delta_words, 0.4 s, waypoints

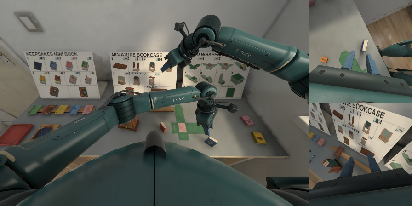R 59 256 432, -41 79 46, 75 0 66, 40. L 255 448 218, 34 90 -28, -63 0 -78, 34. Base. Head 0 50. Camera 541, 0 76 65, 100 0 0

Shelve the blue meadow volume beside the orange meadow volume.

R right 0 L right 4 down 11 near 19 tipaway 0 B500500500
